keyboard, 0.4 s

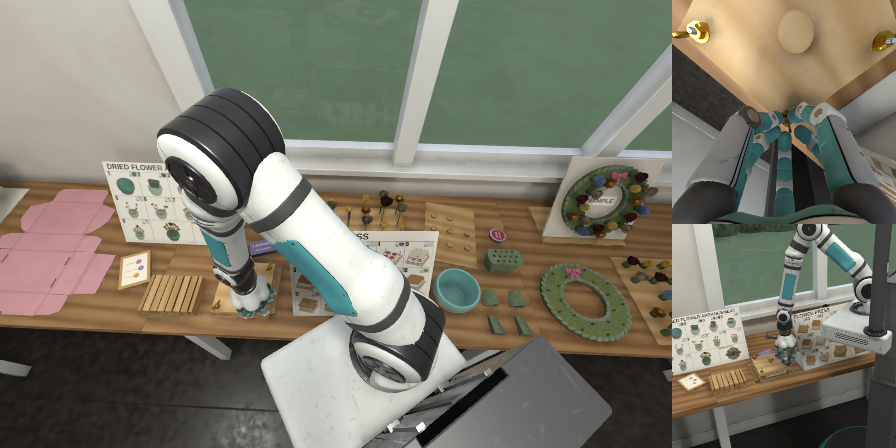R -228 847 303, 0 100 0, 99 0 -16, 19, tips 0 -16 147, 20 -6 146, 13 17 146, -8 14 147, -12 -2 146. Base. Camera 942, 0 82 58, 100 0 0

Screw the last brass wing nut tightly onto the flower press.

> d1 r3 w1 q44 z4 thumb 0 2 0 index -5 1 0 middle -2 -4 1 ring 0 -1 0 little -1 -1 0
